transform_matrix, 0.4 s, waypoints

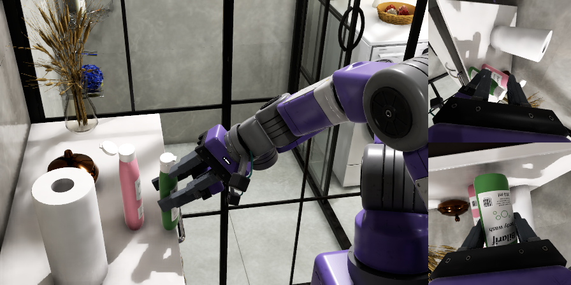R 400 -413 101, 93 10 -34, -11 99 0, 60. L 362 -326 203, 73 -24 -65, 61 -20 76, 35. Camera 431 416 791, -14 -82 -56, -99 16 0
right matrix: -0.339 -0.109 0.934 0.400 -0.042 0.994 0.100 -0.413 -0.940 -0.005 -0.342 0.101; gripper: 0.060
left matrix: 0.310 0.613 0.726 0.362 0.951 -0.201 -0.236 -0.326 0.001 0.764 -0.645 0.203; gripper: 0.035

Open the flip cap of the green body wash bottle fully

right matrix: -0.344 -0.042 0.938 0.433 -0.012 0.999 0.040 -0.348 -0.939 0.003 -0.344 0.094; gripper: 0.050
left matrix: 0.310 0.613 0.726 0.374 0.951 -0.201 -0.237 -0.330 0.001 0.764 -0.645 0.197
